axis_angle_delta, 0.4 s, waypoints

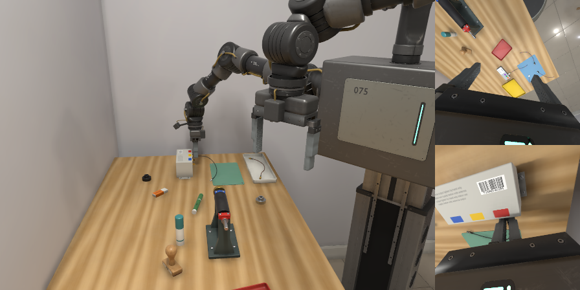R 49 -796 54, 11 13 -99, -64 -75 -17, 7. L 451 -74 386, 0 0 -100, 0 100 0, 110. Base. Camera 964 261 635, -66 -66 -36, -71 71 0

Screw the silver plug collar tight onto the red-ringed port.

right position: 0.0 -0.1 -0.1; rotation: -0.69 0.71 -0.16 0.6; gripper: 1.9
left position: 0.0 0.1 0.0
base: 0.0 0.0 0.0
